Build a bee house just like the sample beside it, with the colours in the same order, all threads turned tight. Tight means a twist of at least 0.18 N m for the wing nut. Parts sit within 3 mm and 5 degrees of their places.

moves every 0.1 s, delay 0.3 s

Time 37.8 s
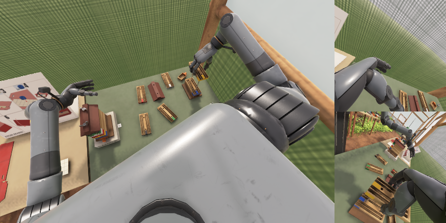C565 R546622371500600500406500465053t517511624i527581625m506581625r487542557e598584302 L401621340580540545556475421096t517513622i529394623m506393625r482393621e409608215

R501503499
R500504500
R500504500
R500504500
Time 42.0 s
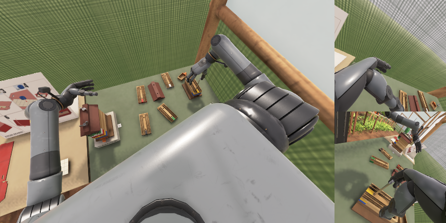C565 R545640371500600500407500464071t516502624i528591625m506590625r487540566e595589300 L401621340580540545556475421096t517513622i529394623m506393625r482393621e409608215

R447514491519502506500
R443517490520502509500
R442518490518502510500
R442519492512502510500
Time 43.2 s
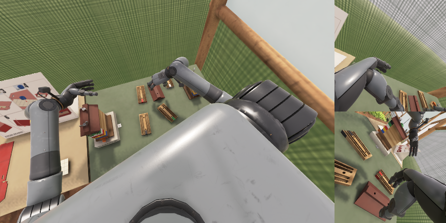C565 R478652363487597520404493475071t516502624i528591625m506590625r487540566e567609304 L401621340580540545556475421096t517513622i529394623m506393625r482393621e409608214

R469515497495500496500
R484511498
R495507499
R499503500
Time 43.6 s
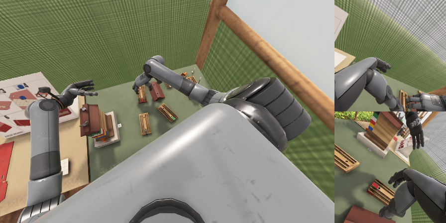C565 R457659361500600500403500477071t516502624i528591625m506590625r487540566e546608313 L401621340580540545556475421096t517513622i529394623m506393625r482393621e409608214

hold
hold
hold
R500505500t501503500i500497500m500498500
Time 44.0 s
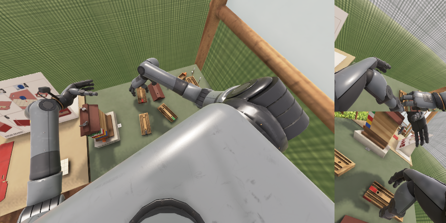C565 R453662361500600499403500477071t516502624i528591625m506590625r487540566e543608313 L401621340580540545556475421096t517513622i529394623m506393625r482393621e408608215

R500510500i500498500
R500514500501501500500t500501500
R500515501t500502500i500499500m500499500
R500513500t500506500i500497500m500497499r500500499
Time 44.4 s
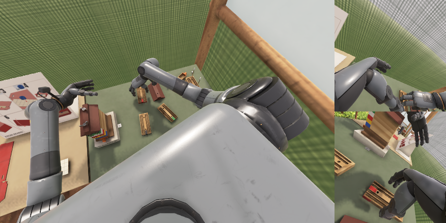C565 R454663361500600499403500477070t516503624i528590625m506590625r487540566e544608313 L401621340580540545556475421096t517513622i529394623m506393625r482393621e409608215

R499508500500500501500t500504500i500496500m500495500r500500501
R500504500t500504500i500495500m500495500
Rt500504500i500495500m500495500r500500501
Ri500495500m500495500
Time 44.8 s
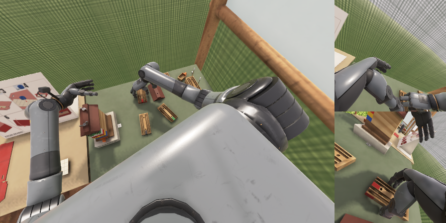C565 R453669361500600500402500478065t517506624i527588625m506587625r487540566e543609312 L401621340580540545556475421096t517513622i529394623m506393625r482393621e409608215

R500500500t500499500i500495500m500499500
Rt500502500i500499500m500499500
Rt500508500i500498500m500497500r500500498
Rt501514499i500496500m500495499r500500497
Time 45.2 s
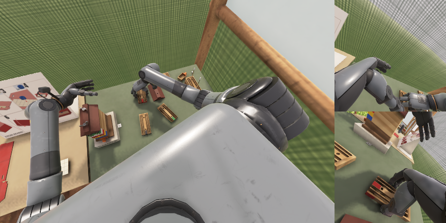C565 R453670361500600500402500478056t517509624i527581625m506582625r487540567e542609312 L401621340580540545556475421096t517513622i529394623m506393625r482393621e409608215

Rt501514499i500495500m500494499r500500497
Rt501514498i499493499m500492498r500500497
Rr500500497
Rr500500497
R500497500t501514499r500500497
R501493500
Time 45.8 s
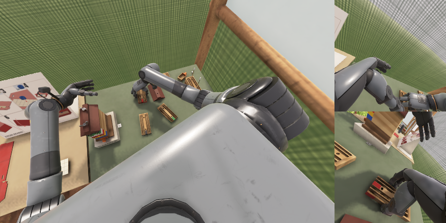C565 R453670361500600500402500478053t517512624i527581625m506582625r487540564e542609312 L401621340580540545556475421096t517513622i529394623m506393625r482393621e409608215

R503485500m500493499r500501497
R507477500
R514468501
R522462502500499500500r500501498
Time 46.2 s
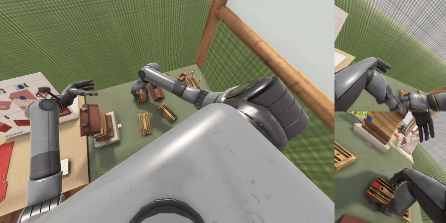C565 R454668361500600500402500478053t517511623i527581624m506581624r487540560e544609312 L401621340580540545556475421096t517513622i529394623m506393625r482393621e409608215

R529459503
R535458503499499500500
R538461504499498500500
R540464504
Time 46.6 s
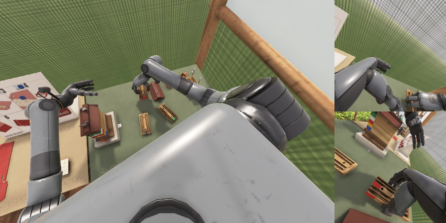C565 R461653362499600501403500478053t517511623i527581624m506581624r487542557e553607313 L401621340580540545556475421096t517513622i529394623m506393625r482393621e409608215

R543468504499498500500e526492497
R545471504499498500500
R548475505500498499500
R551478505500497499500
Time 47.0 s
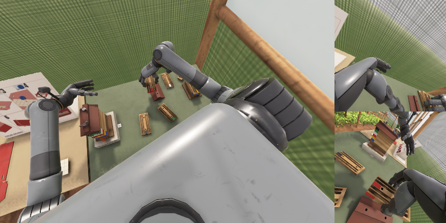C565 R475638363499600501403499476053t517511623i527581624m506581624r487542556e563605313 L401621340580540545556475421096t517513622i529394623m506393625r482393621e409608215

R552482505499497500500
R552485506499498500500
R553488506500498500500
R554490505500497500500
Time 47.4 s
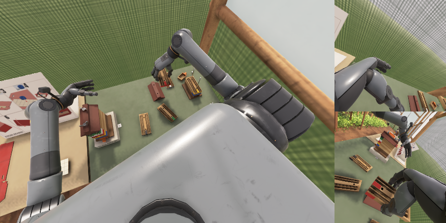C565 R499626365499600501404500472053t517511623i527581624m506581624r487542556e578599309 L401621340580540545556475421096t517513622i529394623m506393625r482393621e409608215

R554493505e517493488
R553496506499498500500
R550499506e519486492
R545501505500499499500e522481493
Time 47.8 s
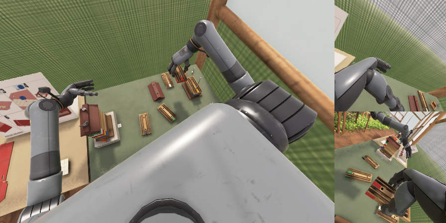C565 R522621368498600502405499469053t517511623i527581624m506581624r487542556e587596303 L401621340580540545556475421096t517513622i529394623m506393625r482393621e409608215

R533503503e515487494
R520504502
R510504501
R503503501
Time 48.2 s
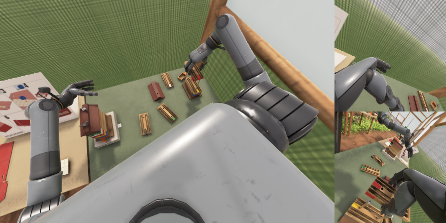C565 R541620370498600501406499467053t517511623i527581624m506581624r487542556e594591300 L401621340580540545556475421096t517513622i529394623m506393625r482393621e409608214

R500502500
hold
hold
hold
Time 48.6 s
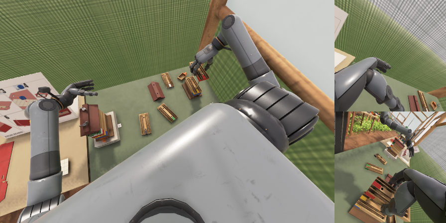C565 R546622370499600501406499467053t517511623i527581624m506581624r487542556e595590299 L401621340580540545556475421096t517513622i529394623m506393625r482393621e409608215

R499500500
R499502501500499500500
R499503501
R499503501
R500504500
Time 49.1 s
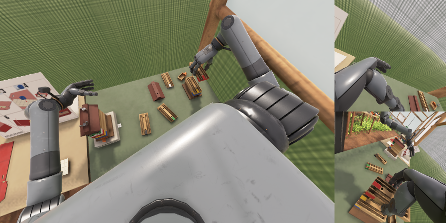C565 R546622370499600501406499467053t517511623i527581624m506581624r487542556e595590299 L401621340580540545556475421096t517513622i529394623m506393625r482393621e409608215

R500504500
R500504500
R500504500501500500500
R500504500
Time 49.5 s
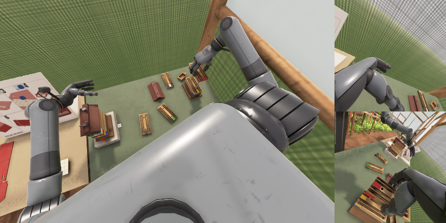C565 R546624371499600501406499466053t517511623i527581624m506581624r487542556e595590300 L401621340580540545556475421096t517513622i529394623m506393625r482393621e409608215

R500504499
R500503500
hold
hold
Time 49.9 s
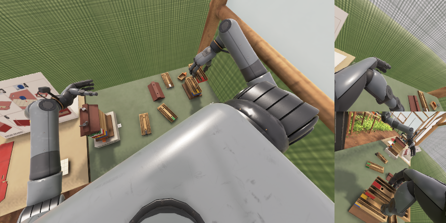C565 R546626371499600502406500466053t517511623i527581624m506581624r487542556e595591299 L401621340580540545556475421096t517513622i529394623m506393625r482393621e409608215

hold
R500507499
R500516499
R500524499
R499530500
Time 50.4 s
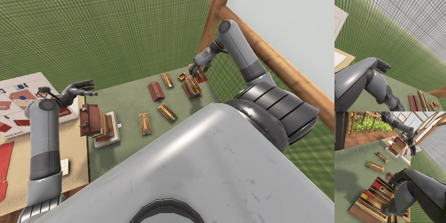C565 R546627371499600502406500466053t517511623i527581624m506581624r487542556e594591299 L401621340580540545556475421096t517513622i529394623m506393625r482393621e409608215

R500533500
R500532500
R499528500
R499523500t501511499i500495500m500495499r500501500
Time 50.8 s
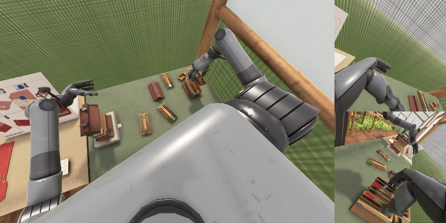C565 R546639371499600502406499466053t517511623i527581624m506581624r487542556e592594298 L401621340580540545556475421096t517513622i529394623m506393625r482393621e409608215

R500515499t500504500i500498500m500498500r500501500
R500508499t500499500i500501500m500501500r500499500
Rt500499500i500501500m500501500r500499500
Rt500498500i500502500m500502500
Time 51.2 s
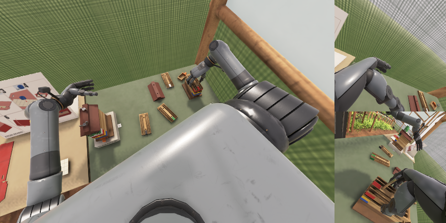C565 R546649371499600502406499466053t517511623i527581625m506581624r486542556e591596297 L401621340580540545556475421096t517513622i529394623m506393625r482393621e409608215

Rt500498500i500503500m500503500
Rt500495500i501506500m500506500r500500502
Rt500494500i501507500m500507500r500499505
Rr500499507
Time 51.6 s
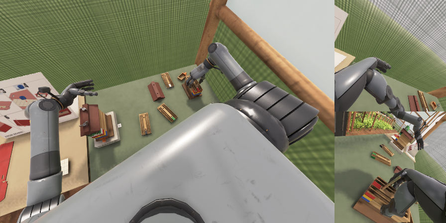C565 R546651371499600502406500466058t517509624i527583625m506583625r487542556e590597297 L401621340580540545556475421096t517513622i529394623m506393625r482393621e409608215

Rt500498500r500498506
R500498500r500499505
R500493500
R501486500r500500502
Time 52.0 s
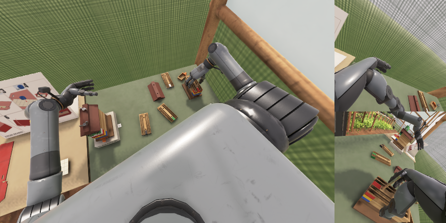C565 R546651371499600502406500466071t517503624i528590625m506590625r487540563e590597297 L401621340580540545556475421096t517513622i529394623m506393625r482393621e409608215

R501475500
R500467501
R499464506
R499468514501500500500
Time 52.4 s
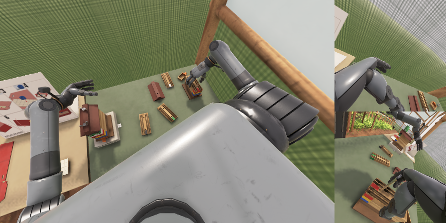C565 R546645371499600502406500466071t516503624i528590625m506590625r487540566e592595297 L401621340580540545556475421096t517513622i529394623m506393625r482393621e409608214

R496478526503500500500
R493489535505500500500
R487498542507500500500
R481504543508500500500
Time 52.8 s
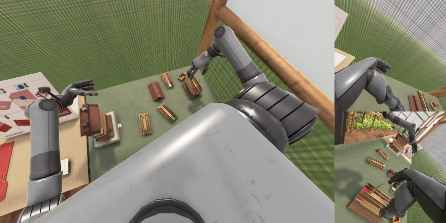C565 R545632377499600504406500466071t516503624i528590625m506590625r487540566e592591303 L401621340580540545556475421096t517513622i529394623m506393625r482393621e409608215

R474507538507500501500
R468511530505500501500
R462516521501500500500
R458522512497500500500
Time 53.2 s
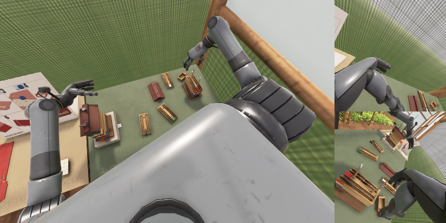C565 R537633395498599514406503466071t516503624i528590625m506590625r487540566e582590315 L401621340580540545556475421096t517513622i529394623m506393625r482393621e409608214

R456527503493500500500
R457530496492500499500
R459533488493500499500
R463534484495500499500
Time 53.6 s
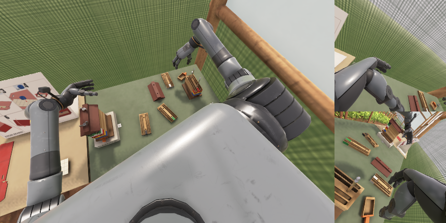C565 R520642401498600509406501466071t516503624i528590625m506590625r487540566e568591324 L401621340580540545556475421096t517513622i529394623m506393625r482393621e409608215

R471532484497500499500
R479527487
R489518492
R496510496
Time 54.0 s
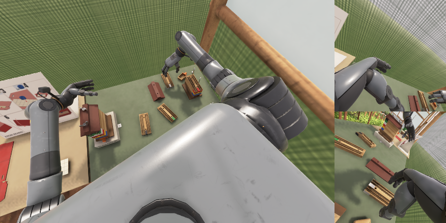C565 R504656395500600500406500466071t516503624i528590625m506590625r487540566e557595326 L401621340580540545556475421096t517513622i529394623m506393625r482393621e409608215

R499504498
hold
hold
R500505501t500501500i500498500m500499500
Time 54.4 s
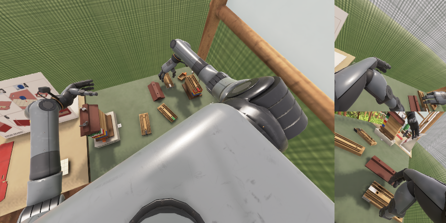C565 R501662392500600500406500466071t516503624i528590625m506590625r487540566e555597325 L401621340580540545556475421096t517513622i529394623m506393625r482393621e409608214

R500511502499500500500t500503500
R499514501t501508500i500496500m500496499r500501499
R500515501t500505500i500496500m500496500r500500501
R500512500t500505500i499495500m500495500r500500501
